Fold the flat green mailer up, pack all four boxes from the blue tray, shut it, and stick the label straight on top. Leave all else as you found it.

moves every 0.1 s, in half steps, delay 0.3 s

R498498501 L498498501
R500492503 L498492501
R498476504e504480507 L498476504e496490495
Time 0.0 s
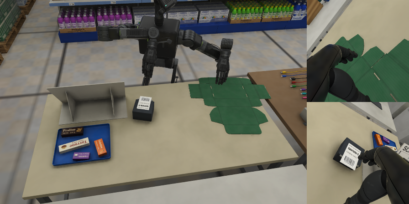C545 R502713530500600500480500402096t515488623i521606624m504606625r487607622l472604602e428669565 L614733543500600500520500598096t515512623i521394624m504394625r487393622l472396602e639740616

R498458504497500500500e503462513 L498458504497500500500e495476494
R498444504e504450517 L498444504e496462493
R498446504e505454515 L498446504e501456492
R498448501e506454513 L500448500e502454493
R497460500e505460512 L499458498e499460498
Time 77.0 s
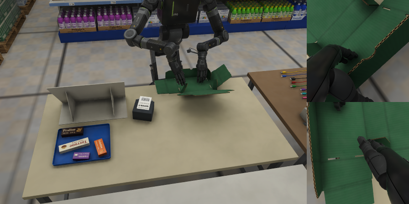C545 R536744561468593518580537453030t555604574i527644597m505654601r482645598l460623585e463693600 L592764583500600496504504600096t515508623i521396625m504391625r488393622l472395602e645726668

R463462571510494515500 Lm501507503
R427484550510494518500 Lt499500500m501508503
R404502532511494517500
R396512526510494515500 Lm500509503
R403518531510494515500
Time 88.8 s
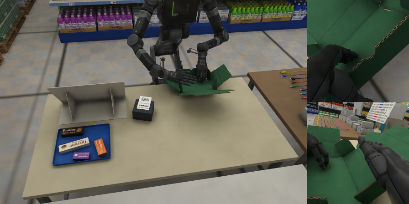C545 R558747548555578529581458460028t555604574i526641600m505654601r482645597l460623585e472708605 L592764582500600495504505600096t516508623i521396625m504394625r488393622l472395602e645726668

hold
hold
hold
hold
hold
Lm501514502
Lt499499500
hold
hold
hold
hold
hold
Lm501513502
hold
Lt500500501
hold
Lt501500500
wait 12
Lt499500500
hold
hold
Lm501512502
hold
hold
hold
hold
hold
hold
hold
R502532487495496494500
R505562478491494489500 Lt501500500
R507568484494494492500
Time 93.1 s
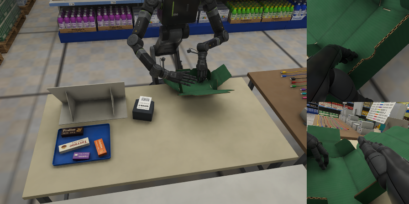C545 R558747548555578529581458460028t555604574i526641600m505654601r482645597l460623585e472708605 L592764582500600495504505600096t515508623i521396625m504394625r488393622l472395602e645726668

R503548495 Lm501513503
R495522515499492498500
R489504533497486497500
R490496543499484498500 Lt499500500
R489498546500486503500r500501499e466502513
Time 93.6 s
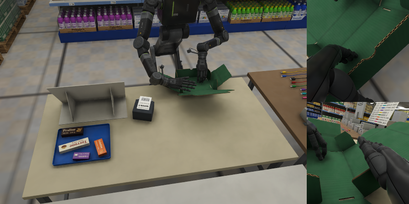C545 R558759545558576528580452465028t555604574i526641600m505654601r482645597l460623585e484711604 L592764582500600495504505600096t516508623i521396625m504394625r488393622l472395602e645726668

R494502545501486507500l500497503e468500512
R495508546501486507500r500501499e475502511
R496516545502486506500l500498501e484504509 Lt500499500
R495520544504486507500l500501498
R496524538505488506500l499501498
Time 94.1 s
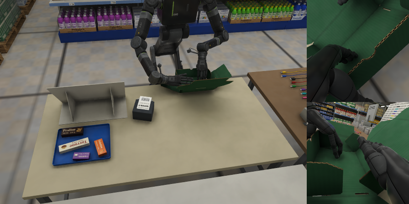C545 R555759556553578534585452477028t555604574i526641600m505654601r482646596l460622586e476712608 L591764583500600495504505600096t516509623i521396625m504393625r488393622l472395602e645726668

R496526529505492506500l499501499
R497522518l498501499 L503520500
R499520511 L505520490m501514502
Rl497498502 L505520485
R501518502507498502500 L505520485
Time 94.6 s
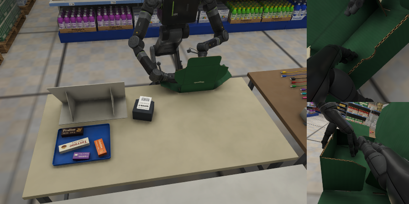C545 R554761565546581537589455487028t555604574i526641600m505654601r482647596l461625582e472713610 L591764583500600495504505600096t516508623i521396625m504393625r488393622l472395602e645725668

R504524499496498501500l498497504 L506522492m500505502
R509530495483498501500l498496505 Lm499501502
R509534492476498502500l499496506 Lm499498502
R511534491477498501500 Lm499496501
R507528496488498502500l500496506 Lm499493501
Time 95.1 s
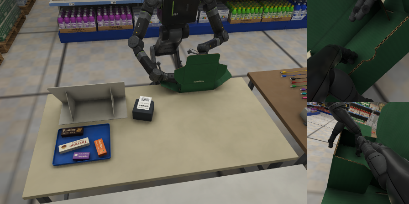C545 R554763565547582532588454490028t555604574i526641600m505654601r482647596l459626580e472714611 L592764579500600495505505600093t516508623i521396625m505405626r488393622l472395602e644725665

Rl501495506 Lm499491501
Lm498490501
Lm498488501
Rt501499501l501496504 Lm498486500
R503522503505498503500 Lm498484500
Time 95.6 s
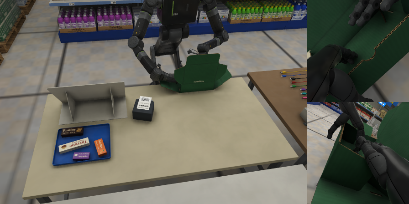C545 R555765563548586518588452499028t555604574i526641600m505654601r482647596l459623585e472715612 L592764579500600496505504600093t516508623i521396625m505404625r488393622l472395602e644725665

Lm498482499
Lt499503501m498481499
Rl501499502 Lt499504501m498483499
Lt500503500m498488499
Lm499495500
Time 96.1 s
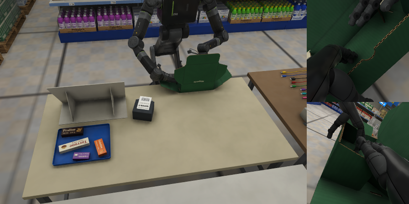C545 R556765563547586518588452499029t556604575i526641600m505654601r482647596l460621587e473715612 L592764579500600496505504600096t516508623i521396625m504396625r488393622l472395602e644725665

Rl500498503 L504516499m500498500
Lm500501501
Lm501503501
Rt500500499l500495505 Lt500499500m501505502
Li500498499m501507502
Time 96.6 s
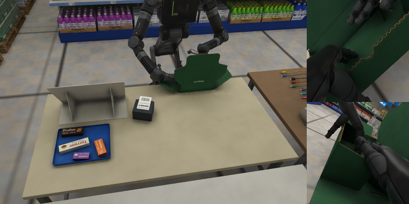C545 R556765562547586518588452499029t556604575i526641600m505654601r482647596l460623585e472715612 L592765580500600497505503600096t515513623i521395624m502382624r488393622l472395602e644725665

Rt500500499 Lt499498500m501509502
Rt499501500l500499501 Lt499497500m502511502
Rl499500500 Lt499496501m502512502
Rl499500500 Lt500496501m502514502
Rt501499500 Lt500496501i499495498m501516501
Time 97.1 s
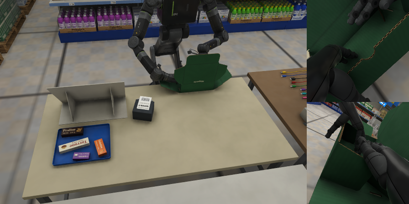C545 R556765562547586518588452499028t554604574i526641600m505654601r482647596l461621587e473715612 L592765579500600497505503600096t515513622i521396625m503383624r488393622l472395602e644725665

Rl500499501 Lt500496501m501516502
Rt502499501 Lm501515502
Rt501499501 Lt500499500i500496498m501514502
Li501498499
Rt501499500l500498503 Li501499500m500514503
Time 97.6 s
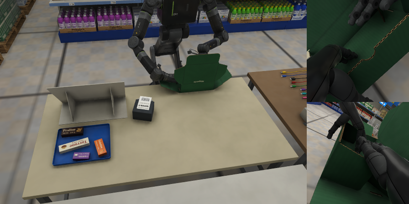C545 R556765562547586518588452499028t554604574i526642600m505654601r482647596l460623585e473715611 L592764579500600496505504600096t515509623i520395624m504391624r488393622l472395602e644725665

hold
Rt501500500
Rt502500500 Lm500513503
Rt501500500
Rt501500500
